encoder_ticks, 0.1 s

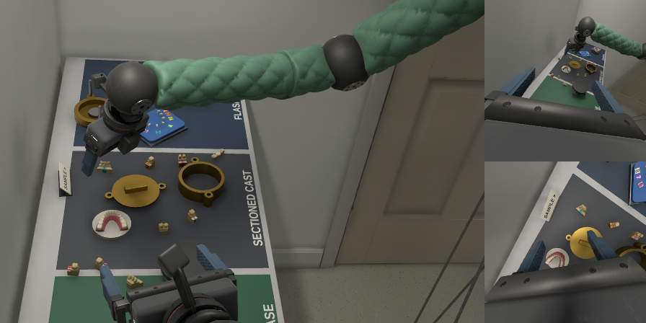R joints 31 23 -32 87 16 -96 71, 862 -261 106, 24 -23 -94, -71 -70 0, 81. L joints 21 31 -13 103 -89 69 -53, 784 193 326, 26 -90 -36, -96 -27 -2, 110. Torso joints 946. Camera 813 713 948, -16 -74 -65, -99 12 11
2404,2306,1683,3037,2229,953,2858,81,2290,2404,1898,3225,1037,2834,1443,110,946

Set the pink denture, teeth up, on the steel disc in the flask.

2406,2264,1665,3030,2191,928,2904,81,2290,2404,1898,3225,1037,2834,1443,110,945
